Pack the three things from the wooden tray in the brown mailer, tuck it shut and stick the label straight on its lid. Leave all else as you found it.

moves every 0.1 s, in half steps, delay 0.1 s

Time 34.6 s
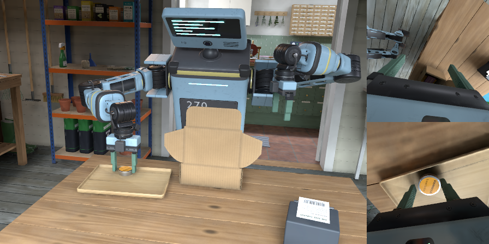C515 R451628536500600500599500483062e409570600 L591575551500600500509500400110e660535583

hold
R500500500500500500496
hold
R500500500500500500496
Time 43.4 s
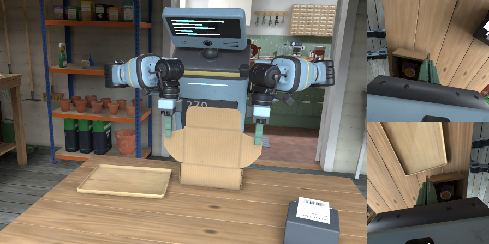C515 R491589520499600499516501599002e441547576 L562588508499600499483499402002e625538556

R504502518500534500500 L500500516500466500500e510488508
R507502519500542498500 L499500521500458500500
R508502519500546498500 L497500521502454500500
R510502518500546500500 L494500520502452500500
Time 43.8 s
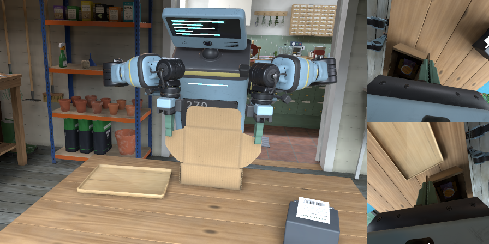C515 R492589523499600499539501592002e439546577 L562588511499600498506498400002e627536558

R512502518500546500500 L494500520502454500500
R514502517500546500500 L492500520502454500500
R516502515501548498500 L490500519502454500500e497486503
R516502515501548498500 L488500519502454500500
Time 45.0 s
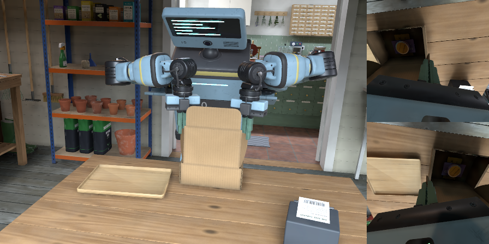C515 R503589531499600499599501512002e441545576 L555589522499600497590500456002e626531559

R519512512484540500500 L484508518487462505500e506484509
R516518517475532500500e487492507 L489514521479468507500
R509526522466518502500 L496522526469482507500
R504532528458506504500 L503528528461494507500
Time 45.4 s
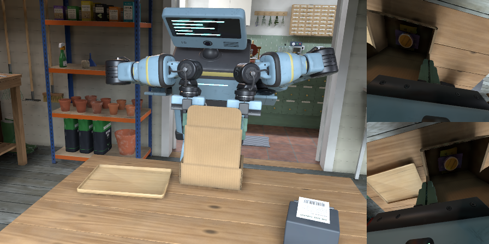C515 R507591534497599486599501483002e441544577 L552590526497599485599501484002e627528561

R503536528456502506500 L504532528459498508500
R502536524458500506500 L504532524461498507500
R500532518466500504500 L504528518466498506500
R501526514476500502500 L503522512476500504500
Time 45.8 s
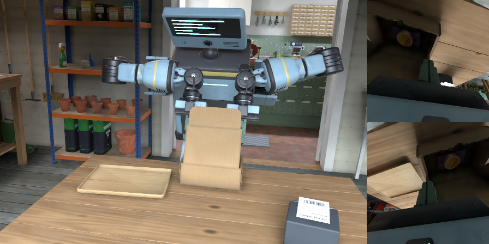C515 R508597539491589455598500481002e438544578 L553597531491588454599502486002e633528563

R500516508486500501500 L501514506486500503500
R499510504
R498506500500500498500 L500502500500498500500
hold
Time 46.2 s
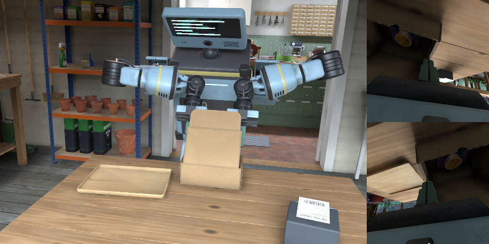C515 R509600541490582444598499481002e438545578 L553600533489581443599503485002e633530562

hold
R500504500502500500500
hold
hold
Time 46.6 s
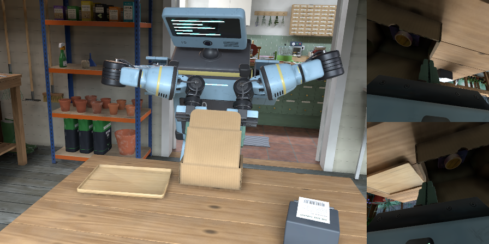C515 R509600541490582443598499481002e438545578 L553600533489581442599503485002e633530562

R498504500
R498504500502500500540
R498504500502500500540
R498504500501500498540
R498504500501500498540e499494502
R498504500502500500540e496498501
R498504500502500500540e498502500 Le500496502
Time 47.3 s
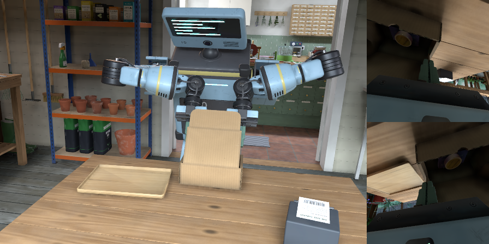C515 R509600541490582443598499481002e438545578 L553600533489581442599503485002e633530562

R500502500500500500540
R501498498500500498540
R500502500502500500540
R500498498500500500535
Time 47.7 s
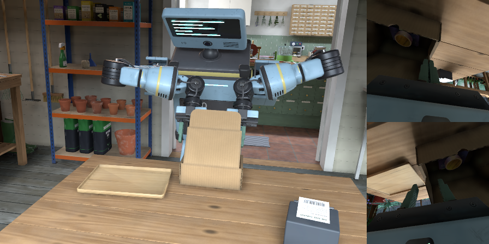C515 R509601541490582444598498481058e438545578 L553600533490582443599503486002e632530562

hold
R500500500
hold
hold
R499494504499494502500
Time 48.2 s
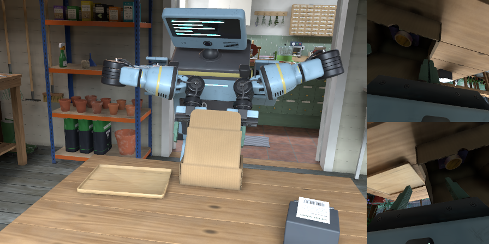C515 R509601541490582443598499481085e438545578 L553600533490581443599503486002e632530562

R500480510495484505500
R500474510490472509500
R499482502486460511500
R497492495483452514500e460488522
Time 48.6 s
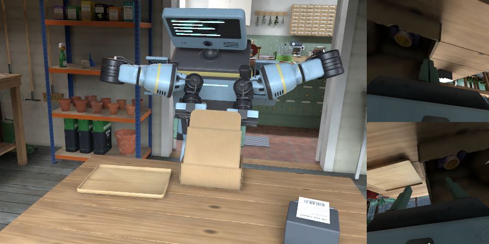C515 R509597542494579439600502492085e436543579 L553600533490581443599503486002e632530562

R494496491483450514500e459488526
R496498491483450514500
R496498493483450514500
R499498494481450515500
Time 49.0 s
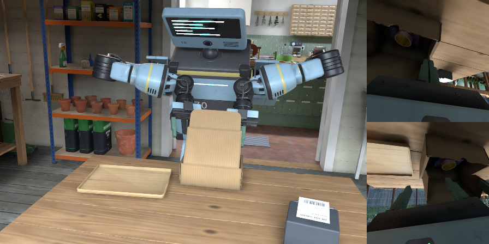C515 R508596541509571431595514527085e427541584 L553600533490581443599503486002e632530562

R498498492481450515500e456498533
R497498495482450512500e457498537
R497496495482452512500
R497496495483452514500 L500502498
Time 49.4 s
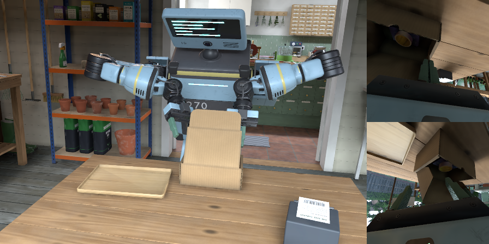C515 R507596539529564429576530557085e418541591 L553600533490581443599503486002e632530562

R497500497483450514500
R497498497481450515500e473482533
R497500495481450515500
R504506489483452514500
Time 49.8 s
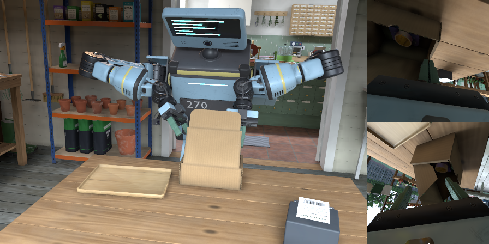C515 R506595539547559435547546576085e411540599 L553600533490581443599503486002e632530562

R518518479484456512500
R524524478488468509500
R520520481495484505500
R512512489
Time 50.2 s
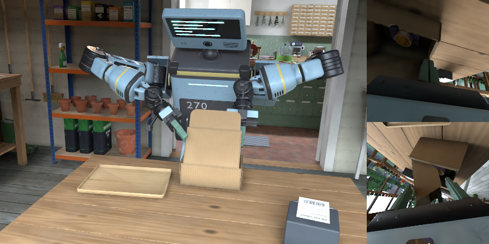C515 R509599535561558445517558580085e413536598 L553600533490581443599503486002e632530562

R507506494500498500500
hold
hold
hold
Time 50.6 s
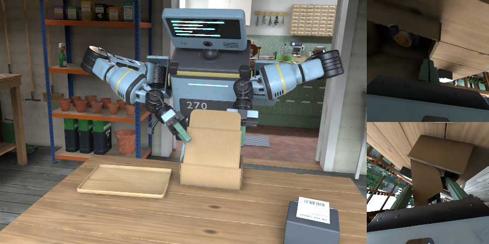C515 R511600533562558447514558580085e415536596 L553600533490581443599503486002e632530562

R499504496500500498479
R497506495497498497500
R497504495
R498504499500498500500
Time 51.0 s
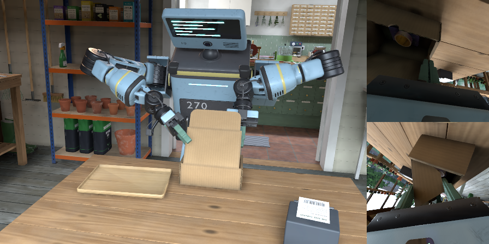C515 R511601533563556447514559579067e414538596 L553600533489581443599503486002e632530562

hold
R498502499500500500496
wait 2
L500500500502500501540
L500500500502500501540
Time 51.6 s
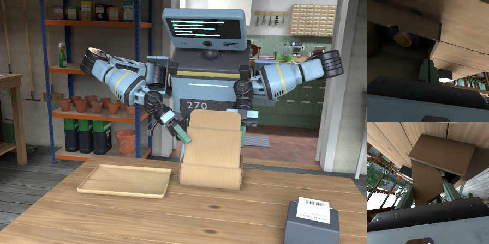C515 R511601533564556447514559580067e414537596 L553600533490581443599503486002e632530562

L500500500500500500540
L500500500500500500534
hold
hold
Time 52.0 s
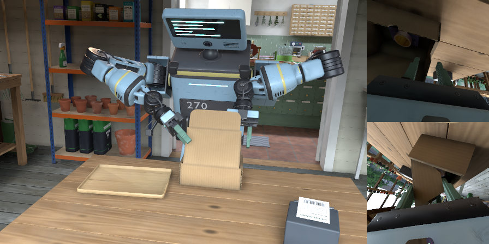C515 R511601533564556447514559580067e414537596 L553600533489582443599503486051e633530562

L500488508500502500500
L503468522500508500500
L506448535500522498500
L510436541499540494500
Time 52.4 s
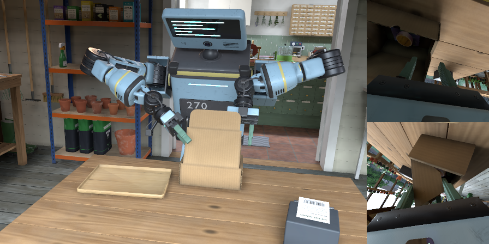C515 R510601533564556447514559580067e414537596 L553597535488582444598503483056e635529564

L508434535499550494500e564502544
L504436524501554494500e560520537
L495438512501554494500e544518529
L486436501498554492500
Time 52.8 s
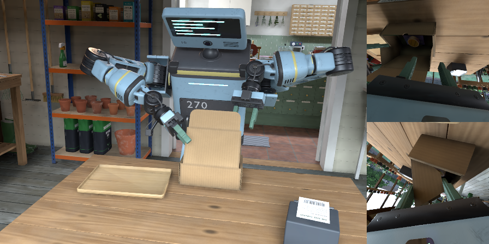C515 R510601533563556447514559580067e414537596 L555582543473582449587499451056e647528573

L475432491498556492500
L469434483500554492500
L463442474501554494500
L458452469499556494500
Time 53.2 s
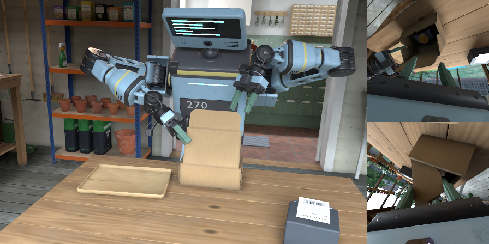C515 R510601533563556447514559580067e414537596 L551568542460584463561494421056e649528575

L453468466499556494500
L450486462498554492500e448500461
L448510461498554492500e440508457
L445532460496554493500e438522453
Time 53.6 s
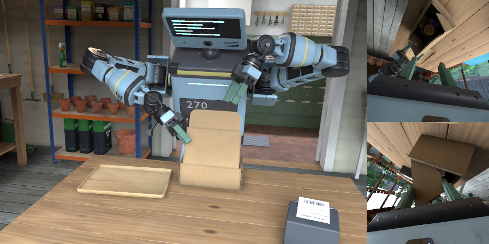C515 R510601532563556447514559579067e414537596 L541561535453586481524491403056e640528568

L450542464497548495500e440528457
L461540474499538496500e453526468
L476528485500526498500
L489516490498512499500
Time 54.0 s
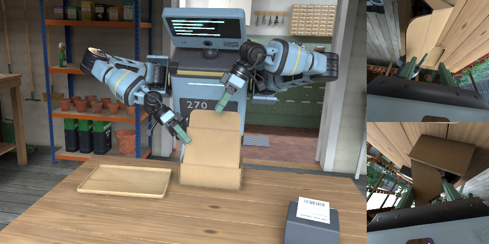C515 R510601532564556447514559579067e414537596 L530568528452588497489490401056e628533559

L497506495498504499500
hold
L500500500500500500500
L500500500
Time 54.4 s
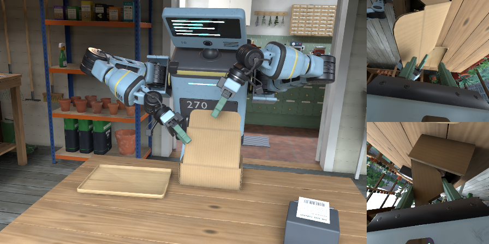C515 R510601532564556447514559579067e414537596 L529570527453588499482490402056e625534558

hold
L499502504
L501504514
L503508522502498500500
L504510528
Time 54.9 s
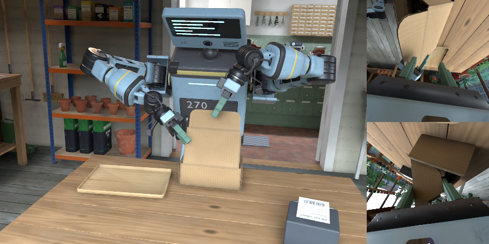C515 R510601532564556447514559579067e414537596 L529571529453588499483490402056e626534558

L505516530501498498500
L503524530
L504530526
L505534521e511506504
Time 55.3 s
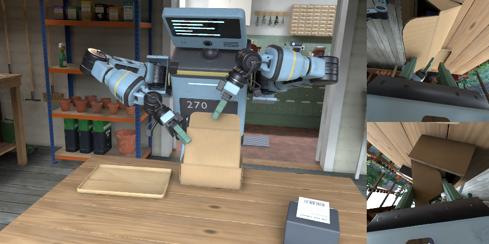C515 R510601533564556447513560579067e414538596 L529575534454589499484490402055e629535559

L504538516
L502540508
R500500498 L502542501
L501542496
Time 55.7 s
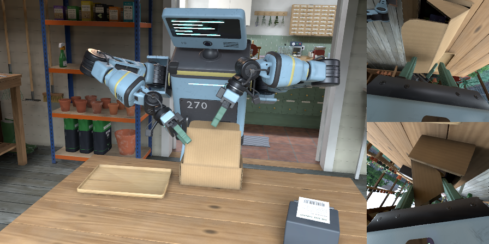C515 R510601533564556447513560579067e414538596 L530582537454589499484491402056e630537559

L499540488501502498500
L500540482503502497500
L499536478510500498500
L499534478516500496500
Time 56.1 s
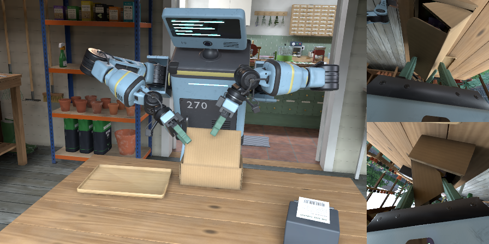C515 R510601532564556447514560579067e414538596 L529589535454589502483493402056e630541558

L497528478518500496500
L498522482518500496500e477510489
L499516486512500499500
L498510490506500499500
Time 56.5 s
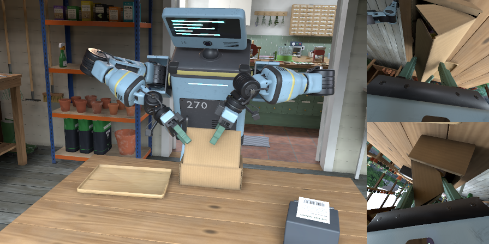C515 R510601532563556447514559579067e414538596 L529594531456589514483507402056e625545555

hold
L500504498500500500497
L500504498500500500496
L500504498500500500509
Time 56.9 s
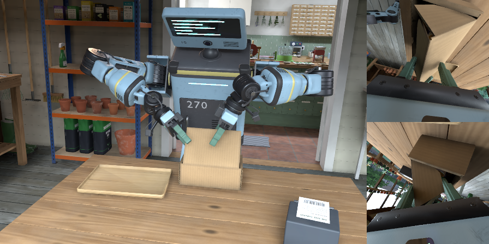C515 R510601532563556447514559579067e414538596 L529594530456589515483508402053e624545555

hold
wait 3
R500502500502500500518
hold
hold
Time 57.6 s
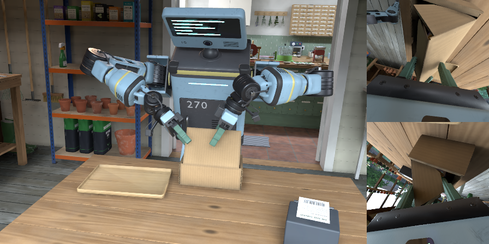C515 R510601532563556447514559579067e414538596 L529594531457589515483509402056e624546554

hold
hold
hold
R500498500
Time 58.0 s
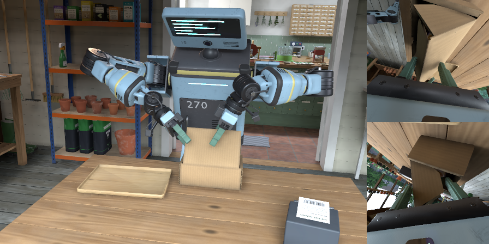C515 R510601532563557447514559580085e414538596 L529594531457589515483509402055e624546554

hold
hold
Re492522502
R501498498e484538504
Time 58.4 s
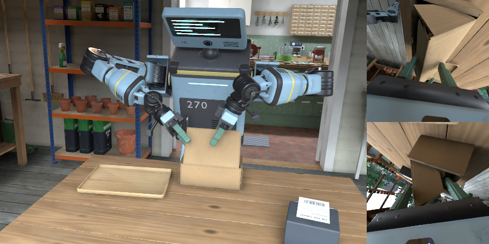C515 R510601533563557447514559580085e414537596 L529594531457589515483509402056e624546554

Re484544504
Re487544505
Re487552505
R500498500498500500500e485552508
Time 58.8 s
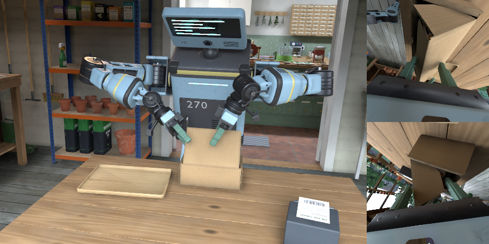C515 R510601532563557448514558580085e411546597 L529594531457589515483509402056e624546554

Re489552507
R501498498e493554506
R500500498500500498500e496558507
R500500498e496556509
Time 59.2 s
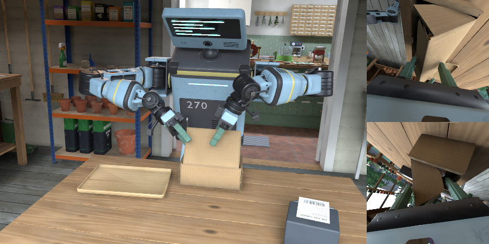C515 R511601533563557447513559580085e409557598 L529594531457589515483509402056e624546554

Re500558508
Re502558508
R501500498e506560507
R501498498e506560509
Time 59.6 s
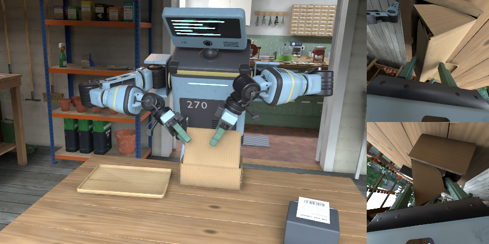C515 R510601533563557448514559580085e409570600 L529594531457589515483509402055e624546554

Re512560507
Re514560509
R500500500498502500500e519562510
R500498498e523562509
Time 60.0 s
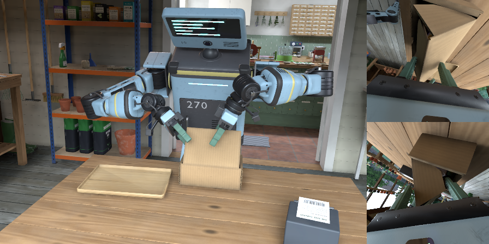C515 R510601532563557448514558580085e411583601 L529594531457589515483509402056e624546554

Re525562511
Re531562509
R489494505e516542515
R467482518502500500500e485508522
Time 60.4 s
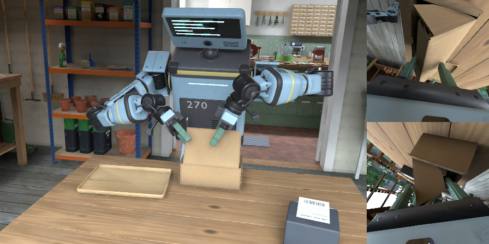C515 R510601533563557447514559580085e417596603 L529594530457589515483509402055e624546554

R444488507513500501500
R430516475525502502500
R434524439533504502500
R453514413536504504500
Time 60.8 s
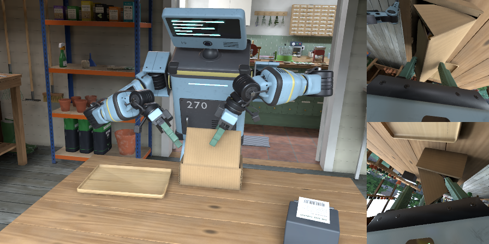C515 R498601531562564454515548586085e413594607 L529594531457589515483509402056e624546554

R478498400534502504500
R502490397530502503500
R525494404528502504500
R546510415526502504500
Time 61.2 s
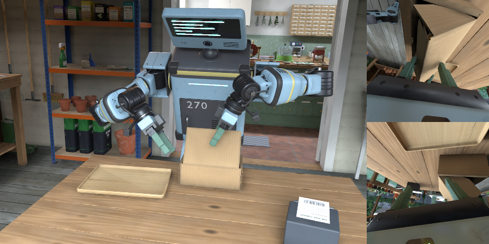C515 R494601510561574470515526595085e423587592 L529594530457589515483509402056e624546554

R561524428524504505500
R572538440521504503500
R581548452519504504500
R585554470517502504500
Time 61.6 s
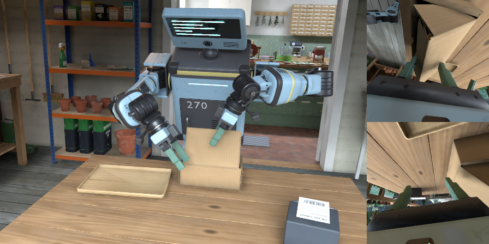C515 R508607496559579484516508598085e445579577 L529594530457589515483509402056e624546554

R579550487515502503500
R557536505509502502500
R530520515505502503500
R515512519502502501500
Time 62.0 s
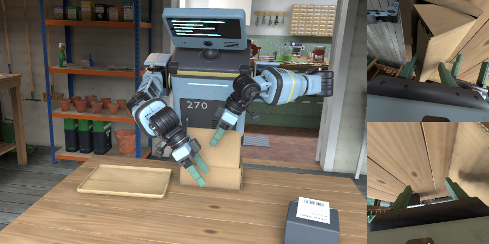C515 R522616495558581491517499599085e465576572 L529594530456589515483509402056e624546554

R510508518
hold
R500500502
hold
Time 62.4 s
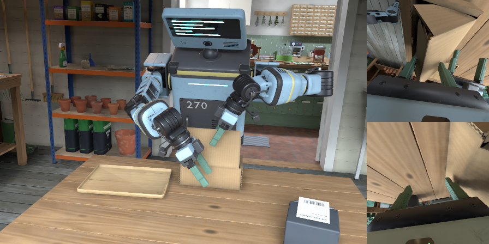C515 R524617498557581491517498598085e463580573 L529594530457589515483509402056e624546554

R500500500
R500500502 L500504498498500500500
R502502508502498500500 L500508500494498499500
R503504512504498499500 L501512504490498500500
R502502508 L500516510486498501500
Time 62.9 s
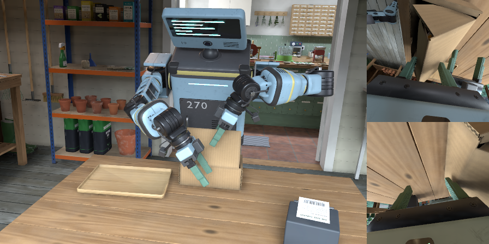C515 R524617499558581493517497599085e462580573 L529595531456589512484506401056e624546555

L501520512482498502500
L501522512482500502500
L503524512482500502500
L503524512482500502500e514494507
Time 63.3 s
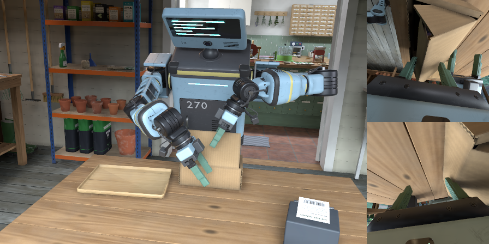C515 R524617500558581493516496599085e462581573 L529598533454589500485492402056e628545556

L502524510482500502500
L502524510484500502500
L502526508484500502500
L501524506486500501500
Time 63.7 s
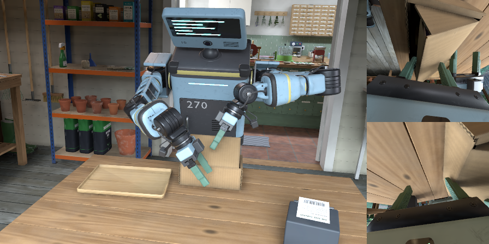C515 R524617500558581493516496599085e462580573 L529602535452587487485477404056e631545558

L501520504490500500500
hold
hold
hold
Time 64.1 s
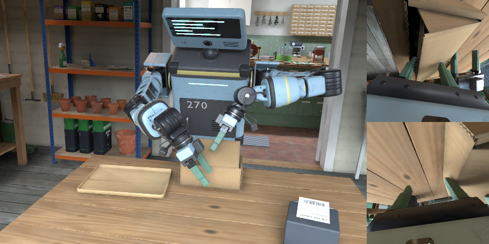C515 R524617500558581493516496599085e462580573 L529604536451585480485470406056e633545558

hold
L501506504508500498517
L502506510516500496500
L501506512522500497500
L500506510524498496500
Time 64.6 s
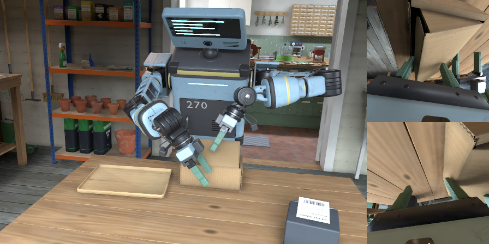C515 R524617500558581493516496599085e462580573 L530604537452586485485475404072e632546558

L500512510528500496500
L500514510528500496500
L501516512526500496500e484510492
Re494496501 L502518516526500496500e488510493
